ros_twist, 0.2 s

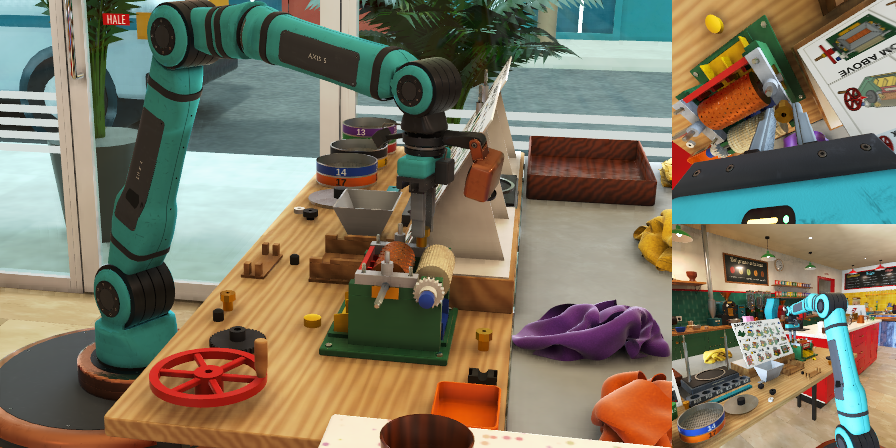R 692 -408 938, 0 1 -100, 33 94 1, 25. Base. Camera 762 -1933 1414, -13 95 -30, 99 14 1

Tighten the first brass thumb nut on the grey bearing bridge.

twist: {linear: {x: -0.001, y: -0.002, z: 0.002}, angular: {x: -0.01, y: 0.04, z: -1.90}}
gripper: {position: 0.000}
cmd_vel: {linear: {x: 0.000, y: 0.000}, angular: {z: 0.00}}
